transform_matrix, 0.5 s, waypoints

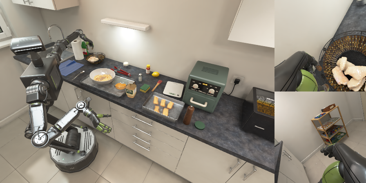R 487 -419 111, 90 -4 -43, -4 -100 0, 96, tips 15 -12 123, 21 106 124, 4 106 126, -13 107 121, -27 101 104. L 309 763 151, -11 -4 -99, -94 -31 12, 24, tips 15 -19 125, 15 -74 125, 7 -44 74, -10 -40 66, -21 -39 59. Base. Camera 541 -1089 911, 15 76 -63, 98 -19 1
right matrix: 0.428 -0.044 0.902 0.487 -0.019 -0.999 -0.040 -0.419 0.903 0.000 -0.429 0.111; gripper: 0.096; thumb: 0.015 -0.012 0.123; index: 0.021 0.106 0.124; middle: 0.004 0.106 0.126; ring: -0.013 0.107 0.121; little: -0.027 0.101 0.104
left matrix: 0.313 -0.943 -0.113 0.309 -0.950 -0.310 -0.044 0.763 0.007 0.121 -0.993 0.151; gripper: 0.024; thumb: 0.015 -0.019 0.125; index: 0.015 -0.074 0.125; middle: 0.007 -0.044 0.074; ring: -0.010 -0.040 0.066; little: -0.021 -0.039 0.059
base: 0.000 0.000 0.000

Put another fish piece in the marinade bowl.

right matrix: 0.428 -0.044 0.903 0.487 -0.020 -0.999 -0.039 -0.418 0.904 -0.001 -0.428 0.111; thumb: 0.015 -0.013 0.123; middle: 0.004 0.106 0.125; ring: -0.013 0.106 0.122; little: -0.028 0.104 0.102
left matrix: 0.522 -0.843 -0.127 0.328 -0.850 -0.527 0.004 0.746 -0.071 0.106 -0.992 0.130; gripper: 0.017; thumb: 0.015 -0.024 0.125; index: 0.015 -0.072 0.125; ring: -0.010 -0.041 0.065; little: -0.021 -0.039 0.060
